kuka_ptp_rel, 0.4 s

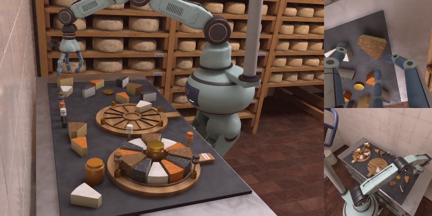R joints 22 58 53 3 64 113, 606 -252 893, -2 1 -100, -72 -70 1, 74, tips 0 -82 146, 23 13 146, -23 13 146. Torso joints 293. Base. Camera 723 1294 1359, -34 -86 -39, -94 33 8

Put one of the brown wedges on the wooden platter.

PTP_REL {A1 0.61, A2 3.67, A3 -5.70, A4 0.05, A5 2.08, A6 -0.55}
GRIP(74.4)
